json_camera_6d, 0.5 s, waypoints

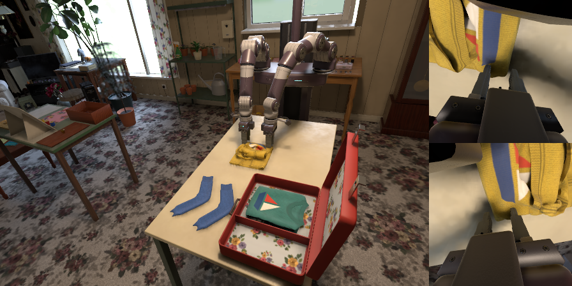R 177 -17 1339, 8 87 48, -45 46 -77, 39. L 300 4 1288, 7 88 47, 45 -45 77, 39. Base. Camera 770, -11 -83 -54
{"right": {"position": [0.177, -0.017, 1.339], "rotation": [0.891, 0.156, -0.426, -0.447, 0.463, -0.765], "gripper": 0.039}, "left": {"position": [0.300, 0.004, 1.288], "rotation": [-0.888, -0.157, 0.431, 0.453, -0.449, 0.770], "gripper": 0.039}, "base": [0.000, 0.000, 0.000]}

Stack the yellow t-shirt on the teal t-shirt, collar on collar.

{"right": {"position": [0.181, -0.004, 1.354], "rotation": [0.892, 0.159, -0.423, -0.448, 0.434, -0.781], "gripper": 0.039}, "left": {"position": [0.303, 0.016, 1.302], "rotation": [-0.888, -0.159, 0.432, 0.458, -0.407, 0.790], "gripper": 0.039}, "base": [0.001, 0.000, 0.000]}
